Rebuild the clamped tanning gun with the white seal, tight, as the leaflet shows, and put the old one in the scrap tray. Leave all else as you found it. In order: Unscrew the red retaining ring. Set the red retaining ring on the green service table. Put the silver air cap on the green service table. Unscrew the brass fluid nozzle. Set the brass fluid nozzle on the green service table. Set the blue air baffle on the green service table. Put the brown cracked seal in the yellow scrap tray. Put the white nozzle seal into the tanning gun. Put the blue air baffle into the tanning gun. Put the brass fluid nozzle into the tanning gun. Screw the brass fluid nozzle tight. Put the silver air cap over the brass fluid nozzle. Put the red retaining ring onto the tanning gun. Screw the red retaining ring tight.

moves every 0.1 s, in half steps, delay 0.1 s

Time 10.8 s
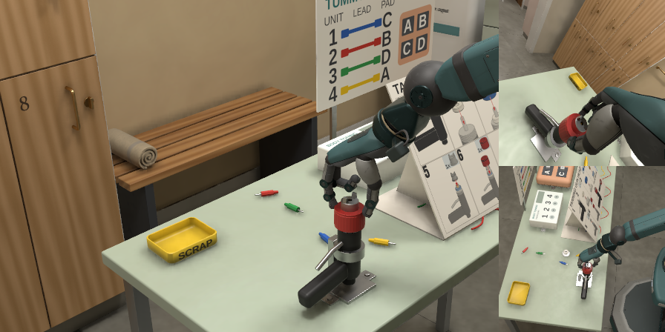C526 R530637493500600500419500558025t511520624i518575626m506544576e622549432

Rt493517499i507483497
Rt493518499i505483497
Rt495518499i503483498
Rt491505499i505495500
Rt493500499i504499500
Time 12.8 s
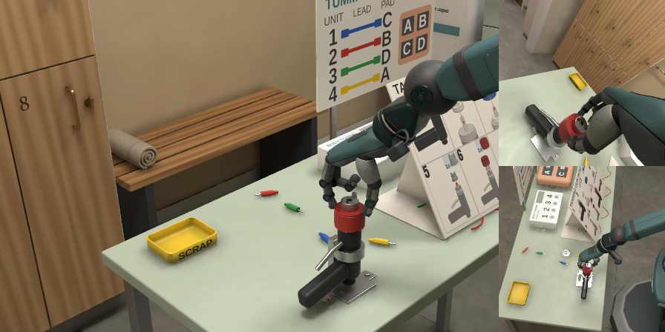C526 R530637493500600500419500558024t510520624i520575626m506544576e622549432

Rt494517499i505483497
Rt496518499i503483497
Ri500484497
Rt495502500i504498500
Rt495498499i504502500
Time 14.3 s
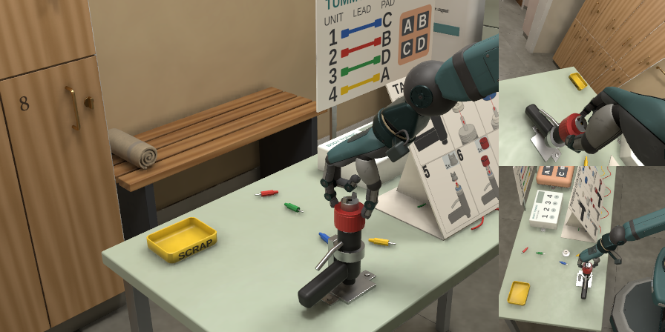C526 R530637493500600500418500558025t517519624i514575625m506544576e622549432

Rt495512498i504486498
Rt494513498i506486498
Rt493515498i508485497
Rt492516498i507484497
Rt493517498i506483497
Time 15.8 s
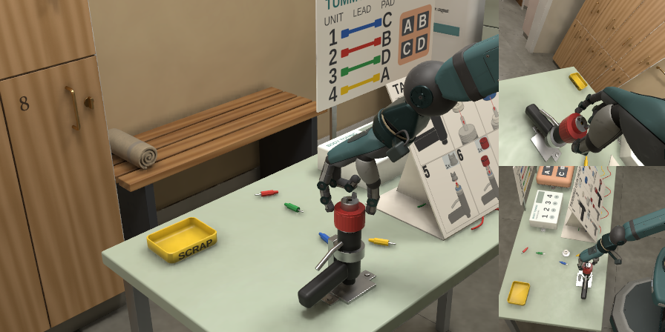C526 R530637493500600500418500558029t506517625i523577626m506544576e622549432

Rt508507499i495493499
Rt503513498i500486498
Rt501515498i502485498
Rt497513498i502486498
Rt496513498i504486498
Rt494513498i505486498
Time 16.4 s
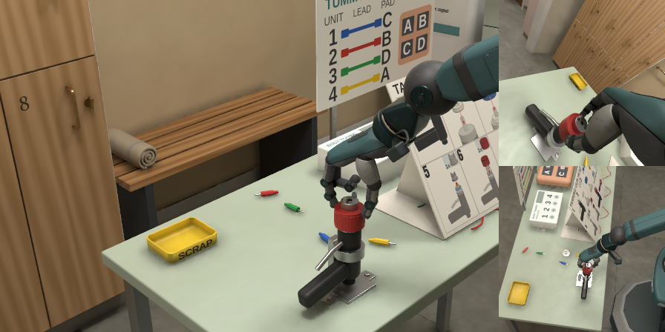C526 R530637493500600500418500558026t516519625i514576626m506544576e622549432

Rt493514498i506485497
Rt493516498i507484497
Rt493517498i506483497
Rt495518499i505483497
Rt497518499i502482497
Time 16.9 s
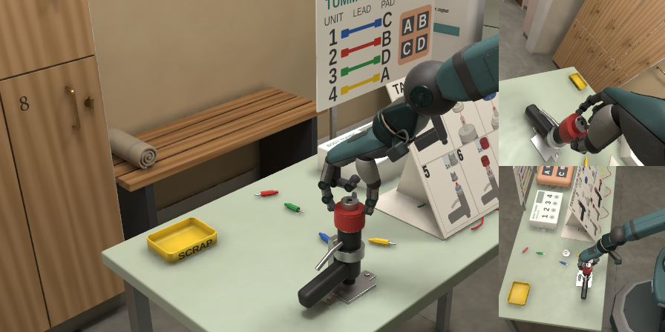C526 R530637493500600500419500558022t504521624i526573626m506544576e622549432

Rt500517499
Rt495502500i504498500
Rt496498500i504501500
Rt499496500i502503500
Rt506492500i494507500
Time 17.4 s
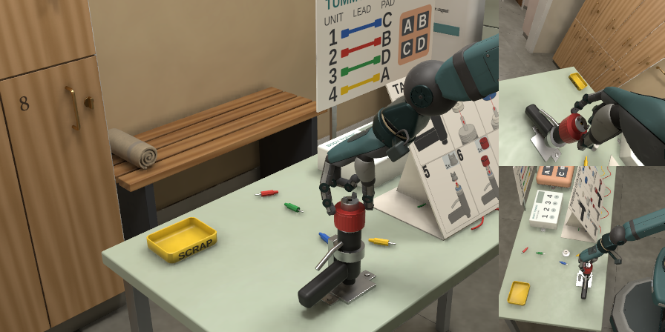C526 R530637493500600500419500558015t493526624i536569626m506544576e622549432

Rt516490500i485509500
Rt521491500i479508500
Rt518495500i483503500
Rt510503499i491496499
Rt504511499i498488499
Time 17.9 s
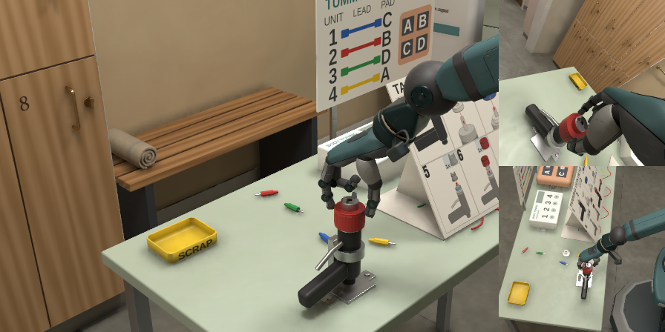C526 R530637493500600500418500558031t513516625i517579626m506544576e622549432

Rt501515498i501485498
Rt498513498i502486498
Rt497513498i503486498
Rt495513498i504486498
Rt494514498i506485497
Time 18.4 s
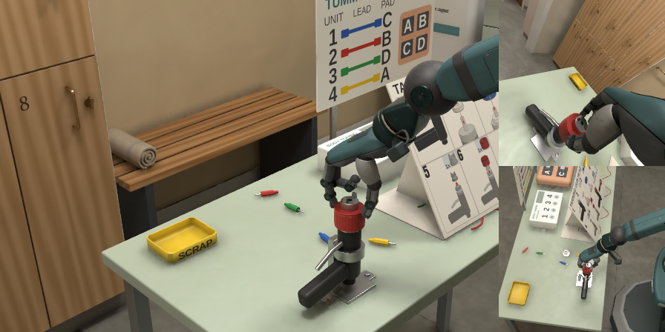C526 R530637493500600500418500558026t515519624i515576626m506544576e622549432

Rt493515498i507484497
Rt493517498i507483497
Rt494518499i506483497
Rt496519499i503482497
Rt499518499i500483497
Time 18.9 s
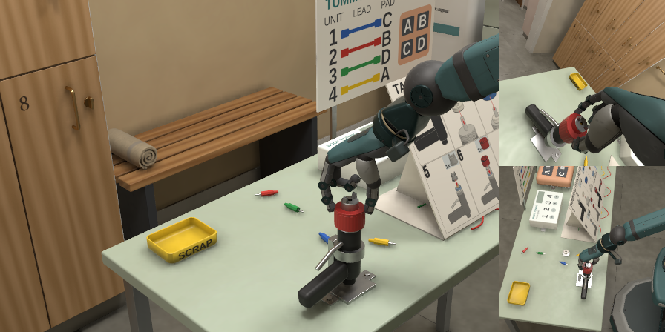C526 R530637493500600500419500558021t502522624i528573626m506544576e622549432

Rt496503500i504496500
Rt495499500i504500500
Rt497497500i503501500
Rt503494500i497505499
Rt512491500i488509499
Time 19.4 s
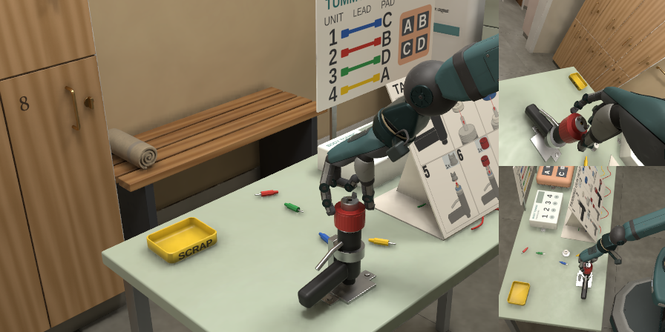C526 R530637493500600500419500558016t493525624i537569626m506544576e622549432

Rt520490500i480509500
Rt520492499i480506500
Rt514500499i488499500
Rt507508499i496491499
Rt502514499i501485499
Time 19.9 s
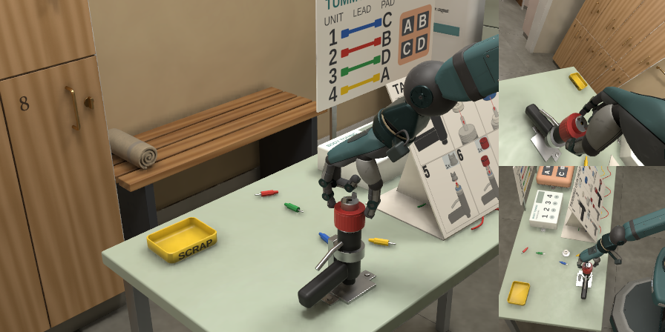C526 R530637493500600500418500558031t515515624i515579625m506544576e622549432

Rt498514498i502485498
Rt497513498
Rt496513498i504486498
Rt494513498i505486497
Rt493515498i507485497
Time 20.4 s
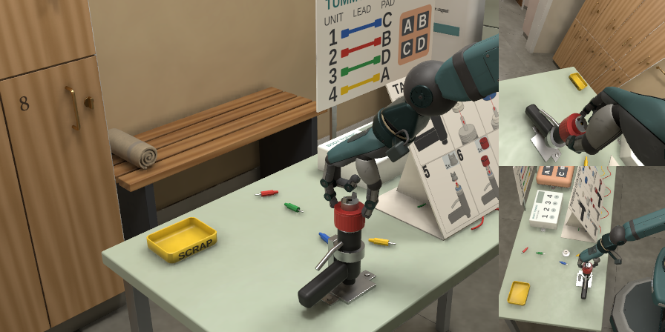C526 R530637493500600500418500558026t515519624i515575626m506544576e622549432

Rt492516498i507484497
Rt493518499i506483497
Rt495519499i504482497
Rt498518499i502482497
Rt495504500i505495500
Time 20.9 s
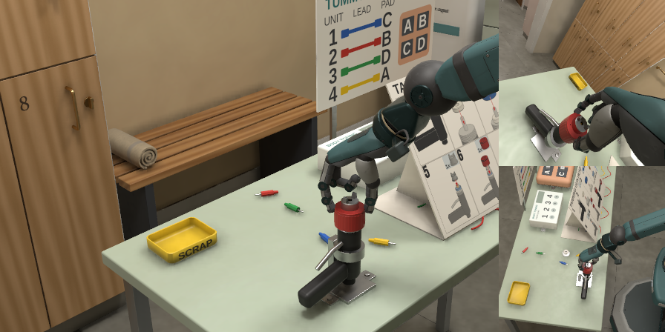C526 R530637493500600500419500558019t500524625i530571626m506544576e622549432

Rt496500500i504498500
Rt496498500i503501500
Rt500496500i500503500
Rt508492500i492508500
Rt518490501i483509500
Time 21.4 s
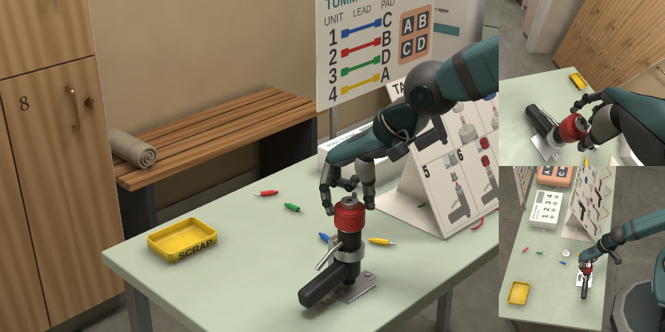C526 R531637493500600500419500558017t493525624i537570626m506544576e622549432

Rt522492500i479507500
Rt517497499i484502499
Rt509505499i493494499
Rt503512498i499487498
Rt501514498i501485498
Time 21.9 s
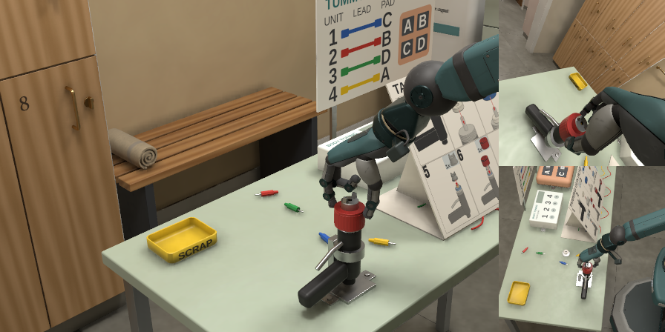C526 R530637493500600500418500558029t517517624i514578625m506544576e622549432

Rt497513498
Rt496513498i503486498
Rt494513498i505486498
Rt493514498i507485498
Rt493516498i508484497
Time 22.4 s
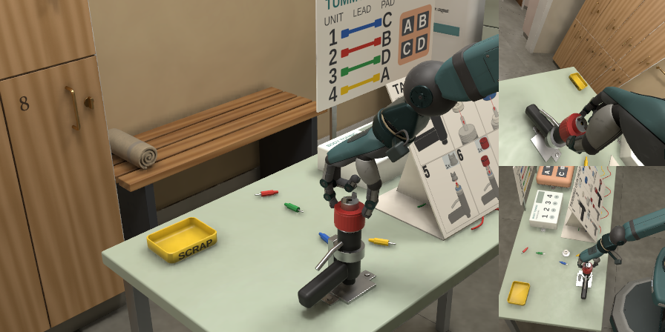C526 R530637492500600500418500558026t514519624i516576626m506544576e622549432

Rt493517498i507483497
Rt494518499i505482497
Rt497518499i502482497
Rt500518499
Rt496502500i504497500
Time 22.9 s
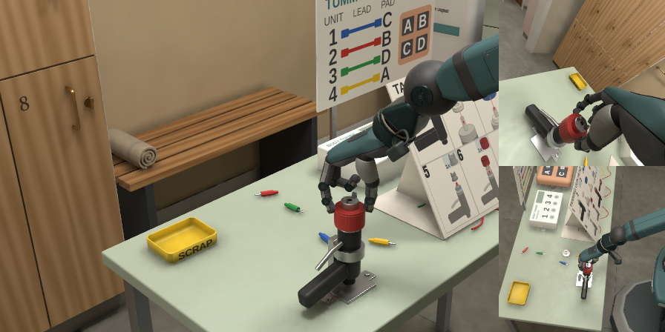C526 R530637493500600500419500558017t498525624i532570626m506544576e622549432

Rt496498500i504500500
Rt498496500i503502500
Rt504493500i495506499
Rt514491500i486509499
Rt521491500i479508500
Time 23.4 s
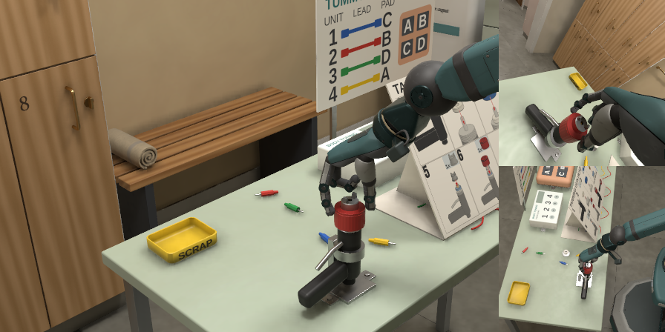C526 R531637493500600500419500558018t493524624i537570626m506544576e622549432

Rt520495500i482504500
Rt512501499i490497500
Rt505509499i497490499
Rt501514498i501485498
Rt498513498i502485498
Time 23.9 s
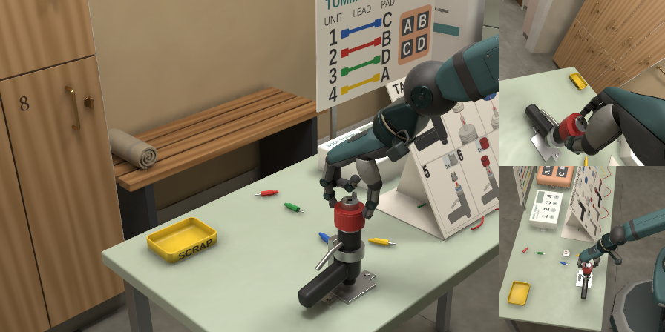C526 R530637493500600500418500558028t517518624i514577625m506544576e622549432

Rt497513498
Rt495513498i504486498
Rt494514498i506486497
Rt492515498i507485497
Rt492517498i507484497
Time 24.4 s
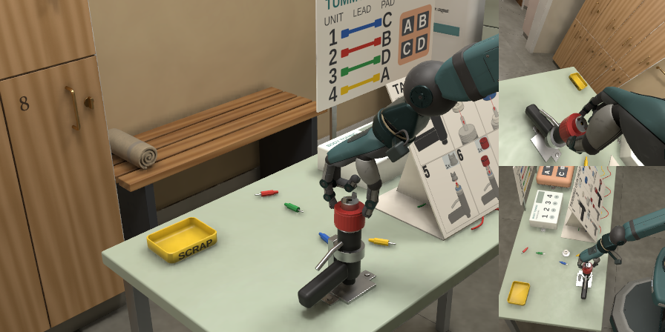C526 R530637493500600500419500558026t512519624i518575626m506544576e622549432

Rt494518498i506483497
Rt496519499i504482497
Rt498518499i501482497
Rt495504500i504495500
Rt496500500i504499500
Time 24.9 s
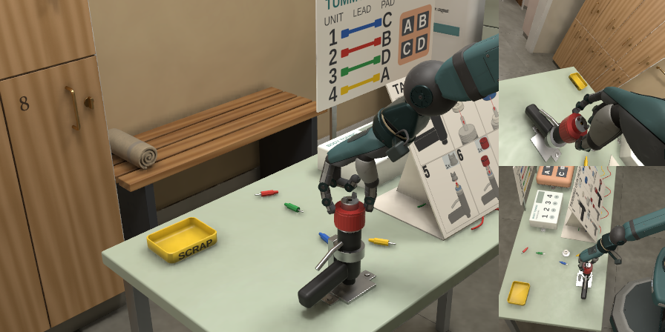C526 R530637493500600500419500558016t497526624i533569625m506544576e622549432

Rt497497500i503501500
Rt501495500i498504500
Rt510491500i490508500
Rt519490500i481509500
Rt522492500i480507500
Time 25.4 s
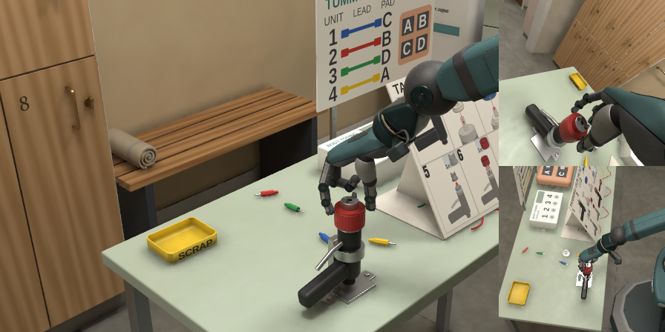C526 R530637493500600500419500558021t496522624i534573626m506544576e622549432

Rt515498500i486501500
Rt507507499i494493499
Rt502514498i500486498
Rt501515498i502485498
Rt497513498
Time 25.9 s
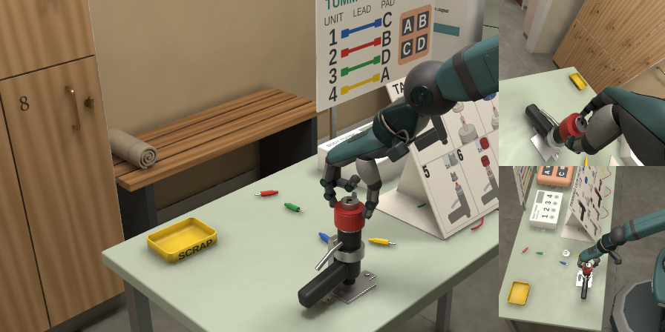C526 R530637493500600500418500558026t516519624i514576625m506544576e622549432

Rt496513498i503486498
Rt494513498i505485498
Rt493514498i507485497
Rt493516498i508484497
Rt493517499i506483497
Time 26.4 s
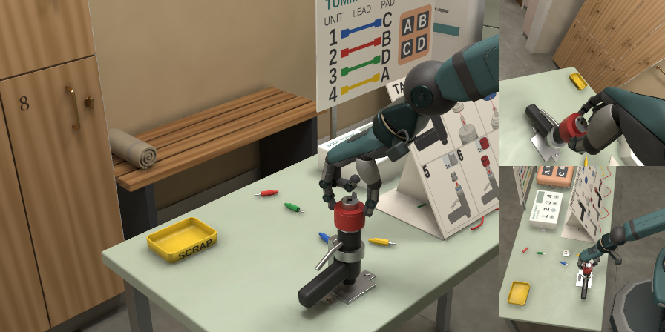C526 R530637493500600500419500558025t510519624i519575626m506544576e622549432

Rt495519499i504482497
Rt498519499i502482497
Rt500517499
Rt496501500i504497500
Rt496498500i504501500
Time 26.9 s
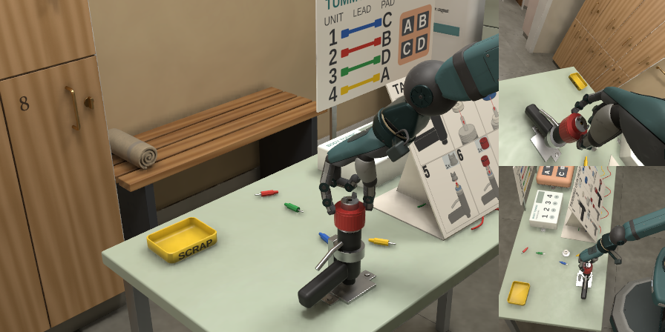C526 R531637493500600500419500558014t495527624i535569626m506544576e622549432

Rt498496500i501503500
Rt506492500i494507499
Rt516490500i484509499
Rt522491500i479508500
Rt518496499i483503500
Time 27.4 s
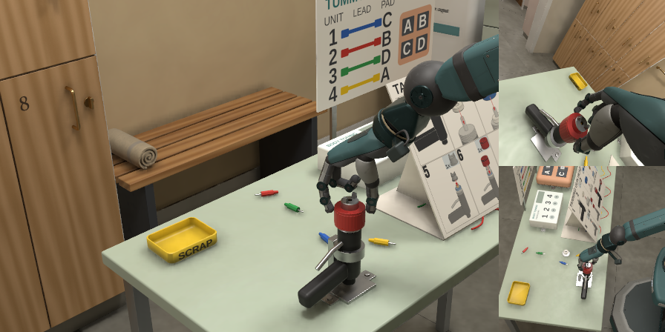C526 R530637493500600500418500558027t503518625i527577625m506544576e622549432

Rt510503499i491495500
Rt504511499i498488499
Rt501514498i501485498
Rt498513498i502485498
Rt497513498i503486498
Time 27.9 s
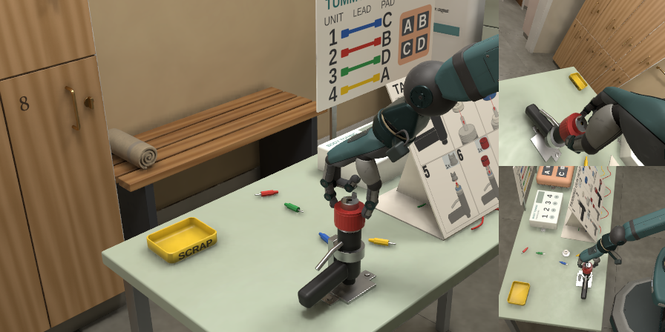C526 R530637493500600500418500558026t516519624i514576625m506544576e622549432

Rt495513498i504486498
Rt494514498i507485497
Rt493515498i508484497
Rt492517498i507483497
Rt494518499i505483497
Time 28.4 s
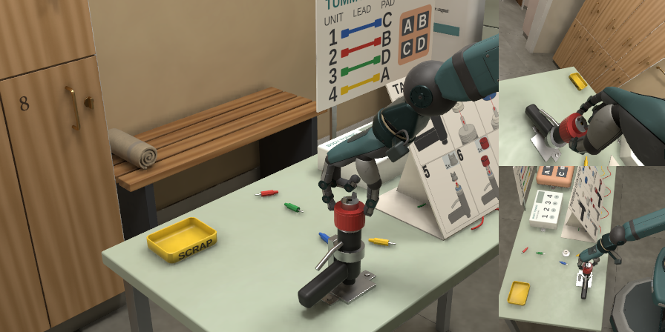C526 R530637493500600500419500558024t507520624i524574626m506544576e622549432

Rt497519499i503482497
Rt499518499i500483497
Rt496503500i504496500
Rt496499500i504500500
Rt497497500i503502500
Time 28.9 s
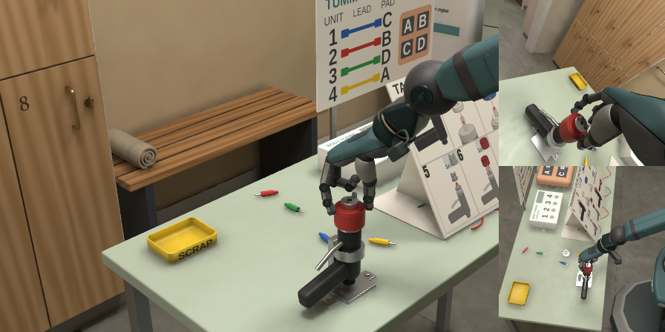C526 R531637493500600500419500558015t494527624i536569626m506544576e622549432

Rt503494500i497505499
Rt512491500i488509499
Rt520490500i480509500
Rt521493500i480506501
Rt514500499i488499500
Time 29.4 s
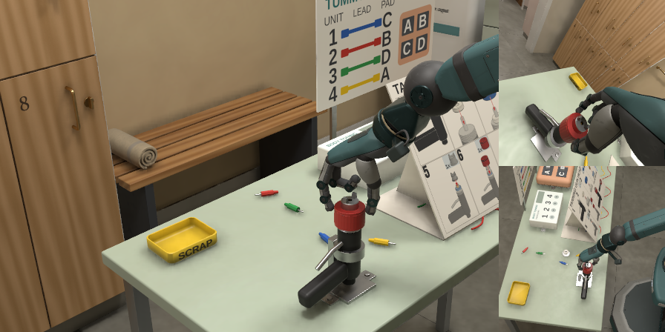C526 R530637493500600500418500558029t508517625i522579626m506544576e622549432

Rt506508499i495490499
Rt501514498i500485498
Rt498514498i502485498
Rt497513498
Rt496513498i504486498
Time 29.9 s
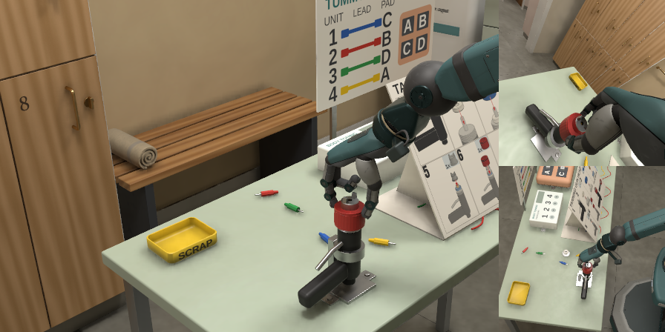C526 R530637493500600500418500558026t516519624i514576625m506544576e622549432

Rt494514498i505485497
Rt493515498i507485497
R500500500t492516498i507484497
Rt493518499i507483497
Rt495519499i504482497
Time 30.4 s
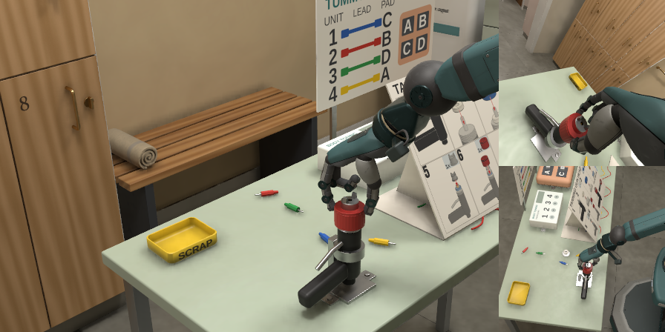C526 R530637493500600500419500558024t507520624i523575626m506544576e622549432

Rt498518499i502482497
Rt503514500i499485498
Rt502508501i500491499
Rt498500500i502498499
Rt496498499i503501499
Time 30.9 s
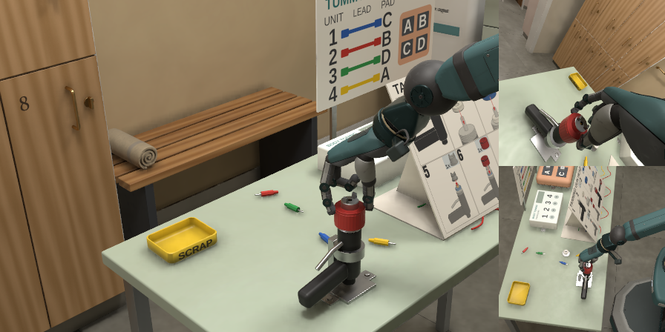C526 R530637493500600500419500558015t496526625i535569626m506544576e622549432

Rt500496500i499504500
Rt508492500i491508500
Rt517490500i483509500
Rt519492500i481507500
Rt498501500i501499500
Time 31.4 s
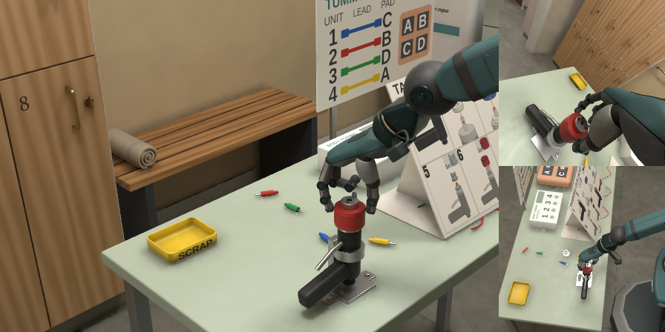C526 R530637493500600500418500558028t505518625i525577625m506544576e622549432

Rt504499500i498501500m500499499
Rt506498500i496501500m500499498
Rt510497499i491502499
Rt505509500i494497500
Rt501506500
